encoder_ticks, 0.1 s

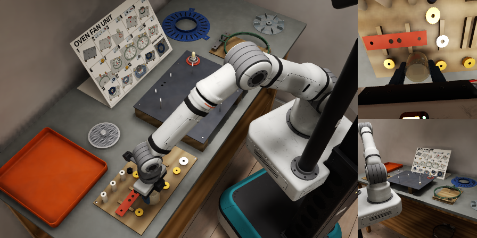R joints -83 48 88 0 45 58, 130 604 41, 0 0 -100, 43 -90 0, 49. Torso joints 493. Base. Camera -401 826 1170, 52 -32 -79, -52 -85 0
1099,2594,3045,2049,2555,2708,49,493,0,0,2048

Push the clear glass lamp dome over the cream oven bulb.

1106,2575,3059,2049,2560,2702,37,493,0,0,2048
